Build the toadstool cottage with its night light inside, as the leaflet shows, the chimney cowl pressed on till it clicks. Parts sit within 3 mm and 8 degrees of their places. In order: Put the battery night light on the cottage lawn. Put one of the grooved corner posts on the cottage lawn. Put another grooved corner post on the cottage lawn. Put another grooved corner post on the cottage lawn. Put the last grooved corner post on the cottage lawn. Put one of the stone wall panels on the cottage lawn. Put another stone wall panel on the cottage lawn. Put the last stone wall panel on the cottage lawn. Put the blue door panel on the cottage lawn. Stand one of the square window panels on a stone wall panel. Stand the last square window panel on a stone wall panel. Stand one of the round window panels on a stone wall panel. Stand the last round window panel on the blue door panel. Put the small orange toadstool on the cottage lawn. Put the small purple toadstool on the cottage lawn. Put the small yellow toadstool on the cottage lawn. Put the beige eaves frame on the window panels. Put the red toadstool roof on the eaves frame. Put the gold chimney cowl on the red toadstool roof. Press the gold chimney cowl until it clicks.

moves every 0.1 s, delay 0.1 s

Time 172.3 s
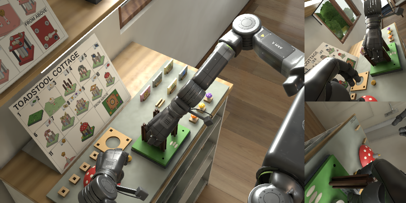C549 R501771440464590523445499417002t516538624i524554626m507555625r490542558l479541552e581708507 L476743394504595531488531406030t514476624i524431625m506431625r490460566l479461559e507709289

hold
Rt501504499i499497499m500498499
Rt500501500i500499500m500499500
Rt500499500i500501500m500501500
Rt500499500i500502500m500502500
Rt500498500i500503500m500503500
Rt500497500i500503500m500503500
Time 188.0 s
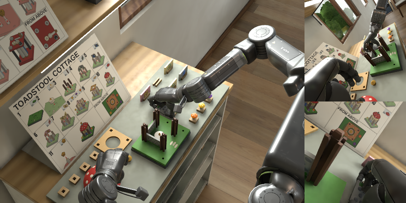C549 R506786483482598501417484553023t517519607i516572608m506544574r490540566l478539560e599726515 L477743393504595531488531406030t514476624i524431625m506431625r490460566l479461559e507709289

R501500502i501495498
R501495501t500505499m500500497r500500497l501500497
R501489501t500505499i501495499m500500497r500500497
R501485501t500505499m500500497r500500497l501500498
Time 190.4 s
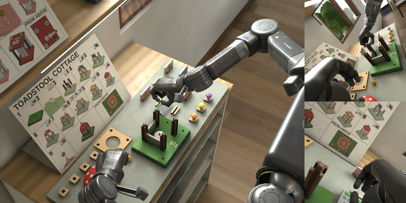C549 R506772483482598501417484553007t517531607i518563608m506543574r490540566l479539559e600720516 L476743394504595531488531406030t514476624i524431625m506431625r490460566l479461559e507709289

Rt498489501i498513500
Rt499493501
hold
hold
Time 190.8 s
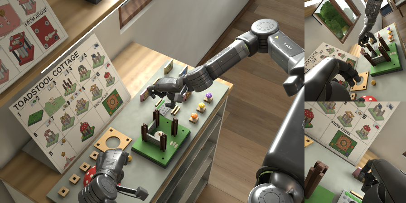C549 R506772483482598501417484553029t515516608i516578608m506543574r490540566l479539559e600720516 L476743394504595531488531406030t514476624i524431625m506431625r490460566l479461559e507709289

hold
hold
R501502500
R501509499
R501516498
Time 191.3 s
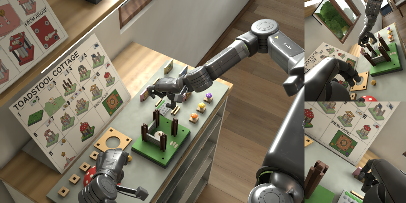C549 R506774483482598501417484553030t515516607i516579608m506543574r490540566l479539559e600721516 L476743394504595531488531406030t514476624i524431625m506431625r490460566l479461559e507709289

R500519498
R500519498
R501518499
R501517499
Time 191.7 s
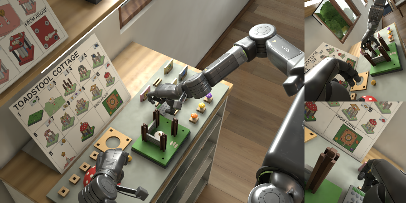C549 R506782482482598501417484553030t515516607i516579608m506543574r490540566l479539559e599725515 L476743394504595531488531406030t514476624i524431625m506431625r490460566l479461559e507709289

R501513500
R501508500
R501503501
hold
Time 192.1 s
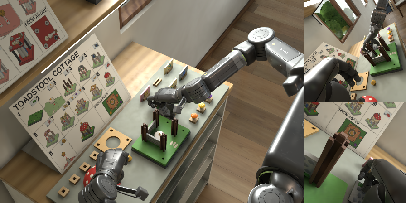C549 R506786482482598501417484553030t515516607i516579608m506543574r490540566l479539559e599727514 L476743393504595531488531406030t514476624i524431625m506431625r490460566l479461559e507709289

hold
Rt501501499i500498499
Rt501504499i501495499
R501501500i501495500
Rt501505500i501495501
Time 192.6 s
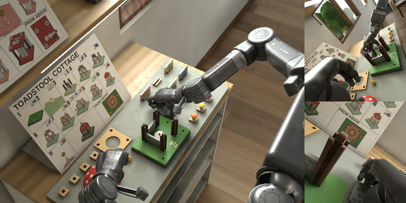C549 R506786482482598501417484553027t516518606i516575607m506543574r490540566l479539559e599727514 L477743393504595531488531406030t514476624i524431625m506431625r490460566l479461559e507709289

Rt501504500i501495500
Rt500500501i500499500
Rt500501500i500498499m500500499r500500499l500501499
Rt500502499i500497498m500500497r500500497l501501498
Rt500503499i500496499l501500497
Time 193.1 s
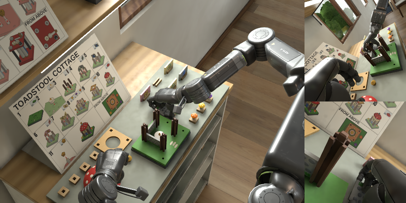C549 R506786482482598501417484553024t516519607i517573608m506544574r490540565l478539559e599728514 L476743393504595531488531406030t514476624i524431625m506431625r490460566l479461559e507709289

R503499499m500500497r500500497l501500497
R506498498m500500497r500500497e501496501
R507498497m500500497l500501498
R507498497500500500500t500503500i500496499m500500497r500501498
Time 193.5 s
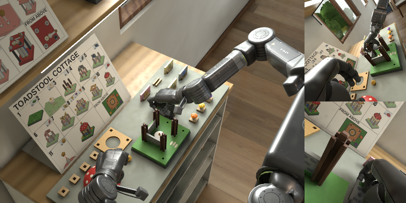C549 R507786481482598501417484553021t516521606i517571607m506544570r490540561l479539555e600726514 L476743394504595531488531406030t514476624i524431625m506431625r490460566l479461559e507708289

R505500498498500497500m500500497l500501499
R502501500495501493500t501504499l500501499
R500502501494501491500r499501499
R500503501494500491500
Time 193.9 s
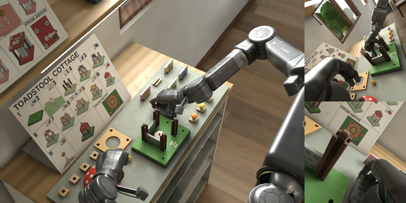C549 R509786481487599498416490554020t516522606i517570607m506544567r491541560l479541554e599726514 L477743393504595531488531406030t514476624i524431625m506431625r490460566l479461559e507709289

R500503501496500494500
hold
hold
R501499501
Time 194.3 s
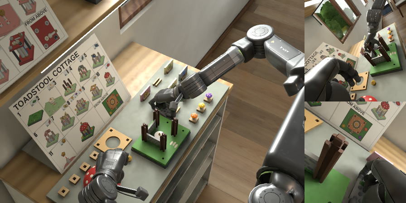C549 R509787481496600492416500555020t517522606i517571608m506544566r490541559l478541554e597724514 L477743393504595531488531406030t514476624i524431625m506431625r490460566l479461559e507709289

hold
hold
R501500500
Rt499502499
Rt499501500i500498500
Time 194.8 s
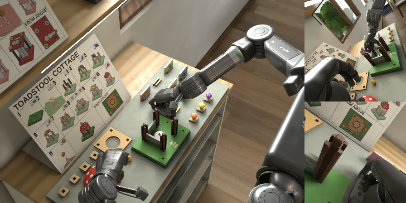C549 R509787481496600493416500555020t517522606i517571608m506544566r490541559l478541554e597724514 L476743393504595531488531406030t514476624i524431625m506431625r490460566l479461559e507709289

Rt500499500i500501500
hold
Rt500498500i500502500
Rt500497500i500502499
Rt498496501i499504500
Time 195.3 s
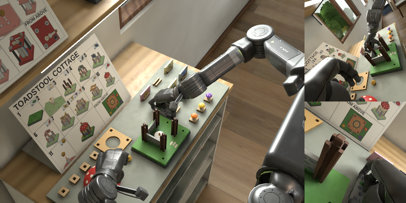C549 R509787481496600493416500555023t517520606i517573608m506544566r490541559l478541554e597724514 L476743394504595531488531406030t514476624i524431625m506431625r490460566l479461559e507709289

Rt499494502i499506500m500500504r500500502l500500502
Rt499496501m500500506r500498503l500500503
Rm500500506r500498504l500500502
Rt499499500m500500504r500499503l500500502
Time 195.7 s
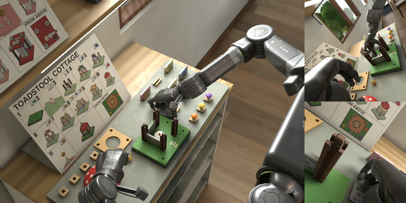C549 R509787481495600493416500555031t516515607i516579608m506544572r490540562l478541556e597724514 L476743394504595531488531406030t514476624i524431625m506431625r490460566l479461559e507709289

R500500501t500499500
R499503502t500500501r500500502
Rt501500500m500500501r500500502l500499501
Rt500501500
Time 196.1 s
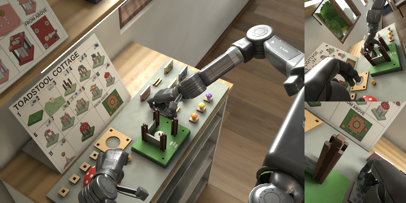C549 R508787481495600493416500555031t516515607i516579608m506543574r490539565l478541557e597725514 L477743393504595531488531406030t514476624i524431625m506431625r490460566l479461559e507708289

Rr500501501
Rl501500501
Rt500501500i500499500l501499502
Rt501505499i501495500
hold
R501503501t501505500i501495500
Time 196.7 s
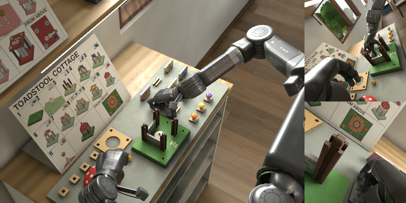C549 R508787481495600493416500555026t516519606i516575608m506543574r490540566l479539560e597725514 L477743393504595531488531406030t514476624i524431625m506431625r490460566l479461559e507709289

Rt500504500i500495500
Rt500499500i500498500
Rt500501500m500500499l500500499
Rt500503499i500496499m500500497r500500497l500500497
Rl501500497
R502498500t500504499m500500497r500500497
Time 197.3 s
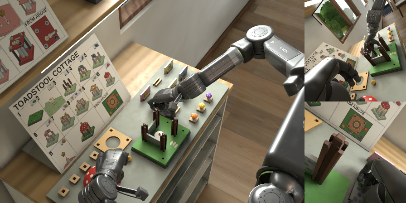C549 R508787481495600493416500555023t516520606i517573607m506544572r490540564l478539558e597725514 L476743393504595531488531406030t514476624i524431625m506431625r490460566l479461559e507709289

R502492501i501496499m500500497r500500497l501501497
R501487501t501505499i501495499m500500497
R501484501
R501484500m500500497r500500497l500500498
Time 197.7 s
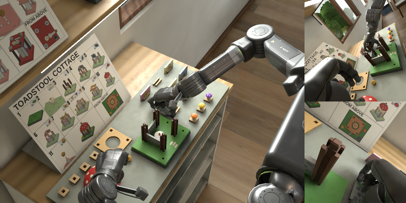C549 R508784481495600493416500555022t517521606i517573608m506544569r490540561l479540555e597723514 L476743394504595531488531406030t514476624i524431625m506431625r490460566l479461559e507709289

R501484500
R501484500
R501485500m500500497r500501498l500501498
R501485500
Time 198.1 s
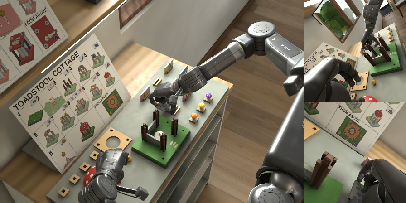C549 R508778481495600493416500555022t517521606i517573608m506544566r490540559l479540553e597720515 L476743394504595531488531406030t514476624i524431625m506431625r490460566l479461559e507709289

R501485500e500489502
R501484500t499504499m500501498r500501499l500501499
R501485500
R501490500
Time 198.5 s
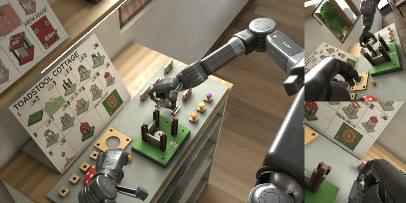C549 R508772481495600493416500555023t517521606i517573608m506544563r490541557l478541551e597717515 L476743394504595531488531406030t514476624i524431625m506431625r490460566l479461559e507708289

R501495501r499501499
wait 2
Lt501498500
Lt501495500i500504500m500504500
hold
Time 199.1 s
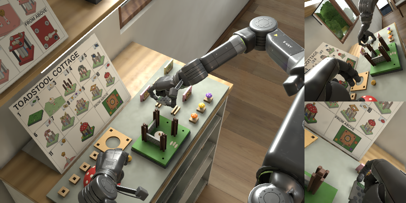C549 R508770481495600493416500555023t516521606i517573608m506545562r490542556l478542551e597716515 L476743394504595531488531406029t515475624i524431625m506431625r490460566l479461559e507708289

Lt500497500i500504500
Lt500496499i499501500m500501500
Lt499500500
Lt500499500
R502496500497502500500 Lt500495499i500502500m500502500r500500498l500500499
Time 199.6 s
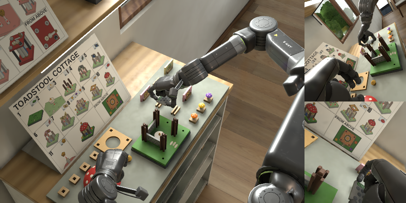C549 R508771481495600493416500555023t516521606i517573608m506545562r490542556l478542551e597716515 L476743394504595531488531406021t515470624i523435625m506435625r490460566l479461559e507708289

R502492501493504500500 Lt500501500i501500500m500500501r500500499l501500500
R501487501489507500500 Lr500500501
R501484501486509500500 Ll500500501
R502482499484510500500 Lr500500501
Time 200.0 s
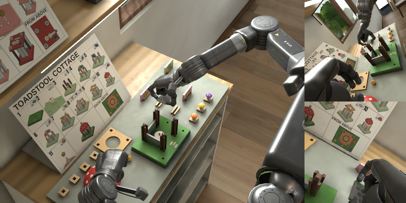C549 R508767481495598482420507560023t516521606i517573608m506545562r490542556l478542551e599716516 L476743394504595531488531406020t515470624i524435625m506435626r490460566l479461559e507708289

R502481497484510500500 Li500501500
R502481495484510500500
R502481494484510500500
R502481492483510500500
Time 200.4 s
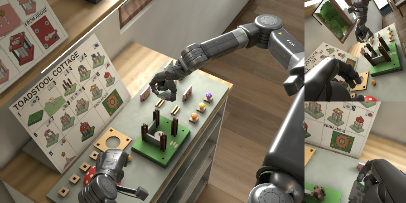C549 R508760478491592461430522568023t516521606i517573608m506545562r490542556l478542551e601715517 L476743394504595531488531406021t515471624i524436625m506435626r490460566l478461560e507708289

R502481490483509500500
R502480489484509500500
R502480487484510500500e502496501
R502480485484510500500 L510493505501501503500
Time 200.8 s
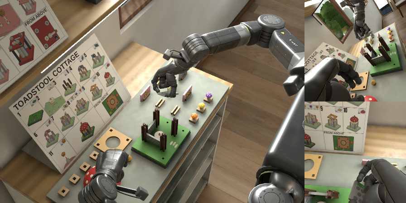C549 R508752474484581443439538570023t516521606i517573608m506545562r490542556l478542551e603715517 L476743394504595531488531406021t515471624i524436625m506435626r490460566l478461560e507709289

R502479484483510500500 L521484512502503507500
R503480485483510500500 L532475519503505511500
R503483486484510500500 L539471523503506514500
R503484486484510500500 L543469526504506515500
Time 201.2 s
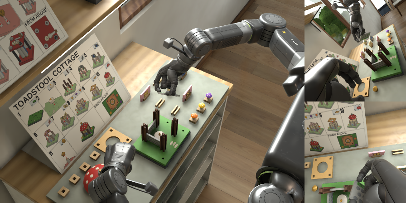C549 R508743466475565428449554567023t516521606i517573608m506545562r490542556l478542551e604715518 L485737399495594534480532407021t515471624i524436625m506435626r490460566l478461560e506707290

R502484485484509500500 L543469526504506515500
R502484485484509500500 L542469525504507515500
R502484484483510500500 L543469525504507515500e484485520
R503485485483510500500t501504499r500501500 L542470525504507515500
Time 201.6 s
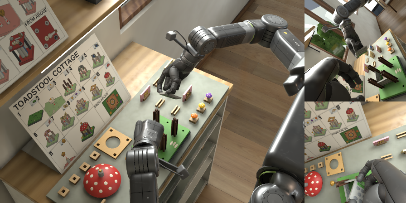C549 R509736460465548420458569560023t516521606i517573608m506545562r490542556l478542551e605716518 L501724410478589540465531412021t515471624i524436625m506435626r490460566l478461560e502703296

R503485485484510500500 L543469526504507515500
R502483485484510500500 L542469526504507515500
R502484485484510500500 L541470525505506515500
R502485484483510500500e505502501 L535477524505506514500
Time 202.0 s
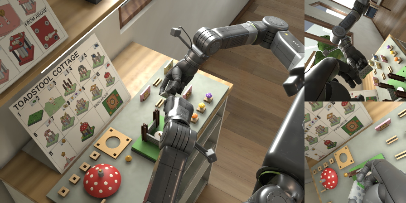C549 R509729453453529417467582547023t517521606i517573608m506545562r490543556l478542551e606718518 L517711421464581547450526417021t515471624i524436625m506435626r490460566l478461560e494694311

R503484484484509500500 L526486522504505512500
R502485485485509500500 L513498520502504508500
R502487486487508500500 L502509519
R501492490491505500500 L494514517
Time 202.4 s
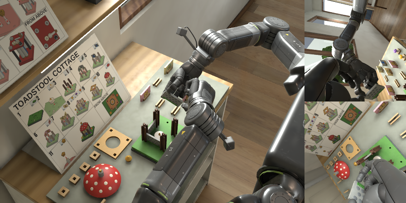C549 R509723447442511420472591532023t517521606i517573608m506545562r490543556l478542551e606719518 L526707430456573552442521422021t515471624i524436625m506435626r490460566l478461560e490690323

L491515514
R500498498499500501500 L493512509
R501498499
hold
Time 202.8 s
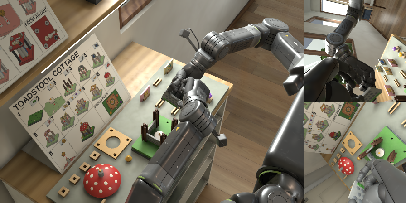C549 R509721446439506421473592528023t517521606i517573608m506545562r490543556l478542551e606720518 L523713436456573553442521422021t515471624i524436625m506435626r490460566l478461560e488693327

hold
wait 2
L500499499
R500500500
L500498499
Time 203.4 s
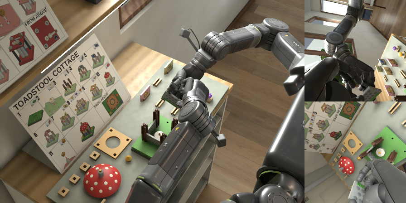C549 R509721446439506421473592528023t517521606i517573608m506545562r490543556l478542551e606720518 L523713435456573553442521422021t515471624i524436625m506435626r490460566l478461560e488693326

hold
hold
hold
R501499499 L498505504500498499500m500501499
L495510508500497498500t501496499i499501500m500503499r500500499l501500499
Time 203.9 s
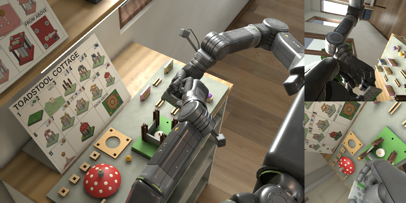C549 R509721446439506421473592528023t517521606i517573608m506545562r490543556l478542551e606720518 L522713435456573553442521422021t515471624i524436625m506435626r490460566l478461560e488693327

L494511510t500498500i500501500r499500500l501500500
L495509508500499499500t500498500m500501500r500500499
L495508507t500495499i500502499m500502499r500499498l500500498
L496508505t500500501i500501500m500500501r500500501l500501500
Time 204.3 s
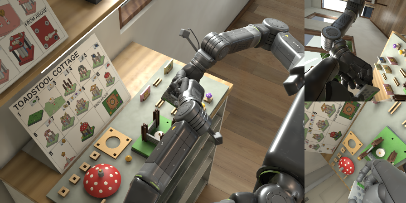C549 R509722446439506421473592528023t517521606i517573608m506545562r490543556l478542551e606720518 L520717439456574551444522420017t515469624i524437625m506437625r490460566l479461560e487696329

L496508505t500499500m500501500r500500501l500501500
L496508505t500496499i499502500m500502499r500500498l500500499
L497505503t500501500i500500501m501500500r500500501l500499500
Lr500500501
